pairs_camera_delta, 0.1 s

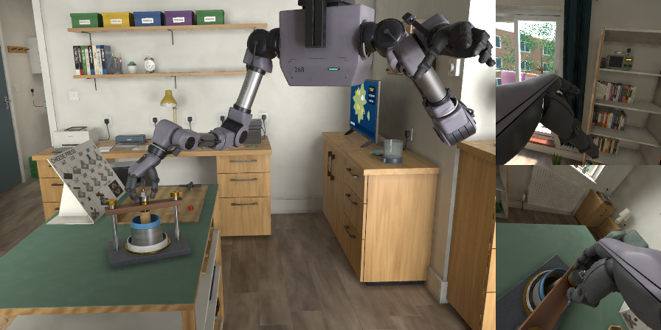R -334 102 1352, 2 97 26, -83 16 -53, 35, tips 15 21 124, 23 72 125, 5 71 125, -11 40 65, -27 37 59. L 369 -196 789, -51 73 -45, -44 23 87, 96, tips 15 12 123, 26 -105 124, 5 -106 125, -16 -106 122, -40 -102 103. Base. Camera 607, -2 -97 -24

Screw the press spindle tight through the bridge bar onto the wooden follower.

R: position x=+0 y=-2 z=+0 rotation rx=-1.4 ry=-28.1 rz=-7.2 grip=-1 thumb thumb_x=+0 thumb_y=+0 thumb_z=+0 index index_x=+0 index_y=+0 index_z=+0 middle middle_x=+0 middle_y=+0 middle_z=+0 ring ring_x=+0 ring_y=+0 ring_z=+0 little little_x=+0 little_y=+0 little_z=+1 | L: position x=+0 y=+0 z=+0 rotation rx=-0.1 ry=-0.1 rz=+0.0
